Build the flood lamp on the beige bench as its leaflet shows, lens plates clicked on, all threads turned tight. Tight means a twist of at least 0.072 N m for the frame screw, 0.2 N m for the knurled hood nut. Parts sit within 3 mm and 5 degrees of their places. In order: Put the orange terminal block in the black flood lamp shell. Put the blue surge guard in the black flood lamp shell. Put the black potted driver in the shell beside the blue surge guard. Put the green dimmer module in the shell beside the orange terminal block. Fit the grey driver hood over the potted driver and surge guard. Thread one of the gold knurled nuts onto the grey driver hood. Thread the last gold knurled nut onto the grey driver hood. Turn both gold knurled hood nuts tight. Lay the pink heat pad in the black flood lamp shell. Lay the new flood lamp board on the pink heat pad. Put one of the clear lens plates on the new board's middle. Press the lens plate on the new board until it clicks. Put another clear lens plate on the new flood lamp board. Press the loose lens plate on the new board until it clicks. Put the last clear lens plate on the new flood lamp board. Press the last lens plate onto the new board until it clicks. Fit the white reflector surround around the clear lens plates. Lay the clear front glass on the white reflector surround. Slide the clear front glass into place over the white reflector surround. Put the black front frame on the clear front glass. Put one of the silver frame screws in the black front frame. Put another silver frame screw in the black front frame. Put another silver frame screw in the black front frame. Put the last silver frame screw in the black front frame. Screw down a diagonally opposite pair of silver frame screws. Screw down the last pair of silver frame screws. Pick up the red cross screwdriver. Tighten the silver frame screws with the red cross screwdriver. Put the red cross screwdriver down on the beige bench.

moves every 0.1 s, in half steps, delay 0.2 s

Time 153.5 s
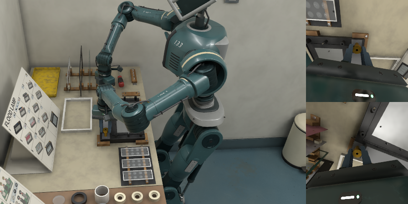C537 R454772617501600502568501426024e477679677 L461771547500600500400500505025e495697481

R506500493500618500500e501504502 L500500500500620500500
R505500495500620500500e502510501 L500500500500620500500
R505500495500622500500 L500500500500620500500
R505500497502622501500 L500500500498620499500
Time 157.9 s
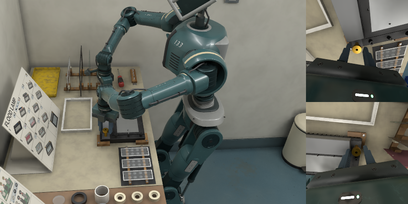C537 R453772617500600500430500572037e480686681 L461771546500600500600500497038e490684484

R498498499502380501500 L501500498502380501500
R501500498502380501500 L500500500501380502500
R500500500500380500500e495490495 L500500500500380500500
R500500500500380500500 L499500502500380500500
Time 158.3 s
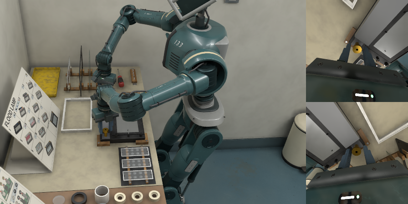C537 R453772617500600500400500494037e479684680 L461771546499600500568500574038e491688483

R498500499500380500500 L500500500500380500500
R500500500502380501500e495486495 L502502501500380500500e505512495
R500500500501380502500 L500500500502380501500
R500500500499380502500 L500500500500380500500
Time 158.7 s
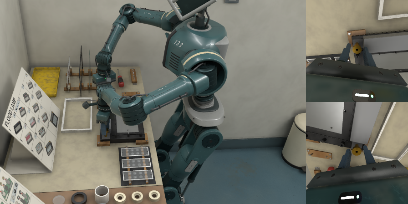C537 R453772617501600500431500428037e478682679 L461771547500600500500500600038e492691482

R500500500500380500500e497486497 L501500498500380500500
R500500500502380501500 L500500500500380500500
R501500498502378501500 L500500500500380500500e504512499
R502500501502386501500 L500500500500388500500
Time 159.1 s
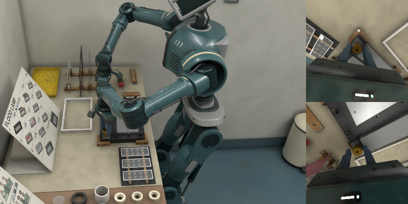C537 R453772617500600500509500400037e477679678 L461771546500600500424500565038e494695481

R499498502500428500500 L500500500500428500500
R500500500500472500500 L500502500500470500500
hold
hold
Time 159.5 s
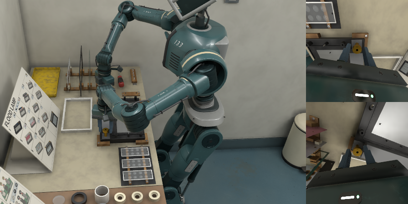C537 R453772617500600500567500426037e477678677 L462771546500600500400500507038e495696481

R500496500 L499500502
R502494499500500500463 L499500502500502500463
L499500502
hold
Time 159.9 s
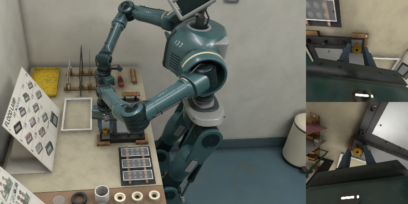C537 R453771617500600500568500427036e477678677 L461771547500600500400500506034e494696482

hold
hold
hold
R500500500498548499500 L500500500500546500500
R500500500498596499500e501502502 L500500500500594500500
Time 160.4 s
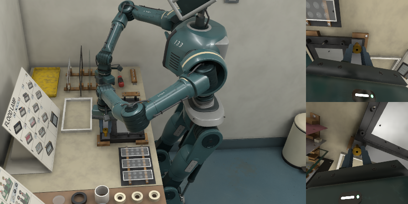C537 R453771617500600500568500427025e477678677 L461771547500600500400500506025e494696482

R500500500498618499500 L499500502500618500500
R500500500500620500500 L499500502500620500500e490478506
R500500500498620499500 L499500502500620500500
R500500500498620499500 L499500502500620500500
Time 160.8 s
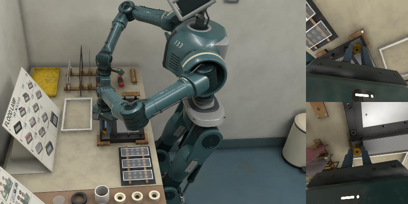C537 R453771617500600500499500400025e478679678 L461772547500600500431500573025e493693482

R499500502498620499500 L499500502500620500500
R499500502498620499500e505510505 L499500502500620500500
R499500502498620499500 L499500502498620499500
R499500502500620500500 L499500502498620501500
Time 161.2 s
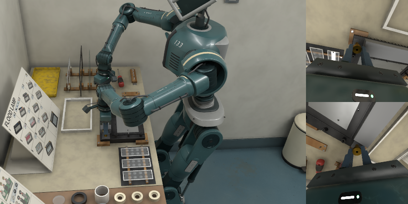C537 R453771616500600500424500435025e478682679 L461772547500600500510500600025e492690482

R499500502500622500500e503508503 L499500502499620502500e492480506
R499500502498622499500 L499500502500622500500
R499500502498620499500 L499500502500622500500
R499500502500620500500e503510503 L499500502500620500500
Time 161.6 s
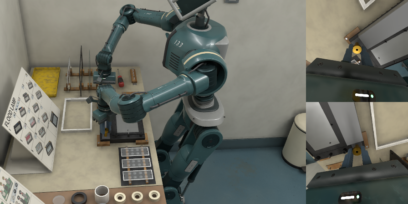C537 R453771616500600500401500516025e479684680 L461772547500600500582500558025e491687483

R501500502501620498500 L499498502500620500500
R501500502499620498500e503506503 L499498502500620500500
R501500502498620499500 L499498502498620499500
R501500502498620499500 L499498502498620499500
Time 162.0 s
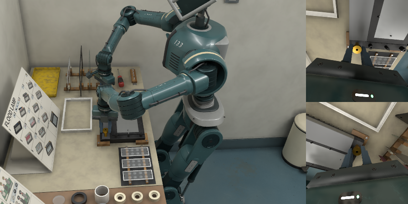C537 R453771616500600500447500585025e480686681 L461772547500600500597500476025e490684484

R501500502498622499500e505510503 L499498502500622500500e492484508
R501500502498620499500 L499498502500620500500
R501500502498620499500 L499498502500620500500
R501500502498620499500 L499498502500620500500
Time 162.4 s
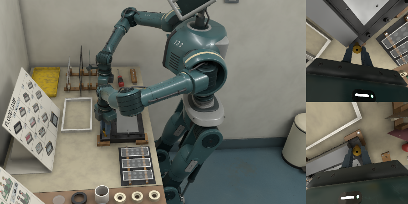C537 R453771616500600500540500592024e481688681 L461772547500600500535500406025e489682485

R501500502498620499500e505510503 L499498502498620499500
R499500502498612499500 L499498502498612499500
R499500502500574500500 L499498502500572500500
L499498502499530502500
